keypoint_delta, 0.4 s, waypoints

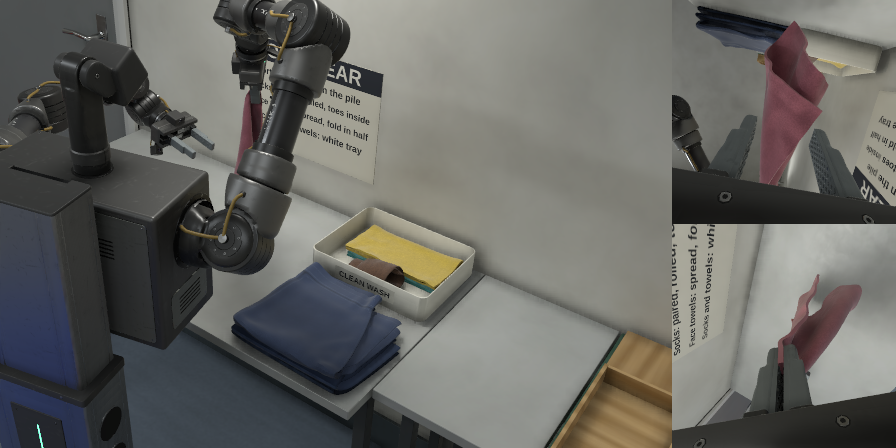R -140 706 1620, 2 93 37, -4 37 -93, 3. L -283 890 1711, 76 21 -61, 63 0 78, 51. Base. Camera 1847, 3 54 84, 100 -5 0

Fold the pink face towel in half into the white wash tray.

R508500499480501495487497504 L518495503494504486488504492 B500500500
